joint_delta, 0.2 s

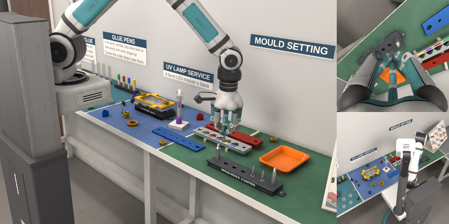R joints 51 36 102 1 43 -52, 402 -418 141, 0 1 -100, 100 0 0, 2, tips 0 -9 145, 8 -2 145, 5 7 145, -5 7 145, -9 -3 145. Torso joints 737. Base. Camera -470 -1050 633, 64 67 -37, 72 -69 1

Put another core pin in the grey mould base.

R534569394496533469498t500507496i487504491m494492494r509489491l511504493 B500500500
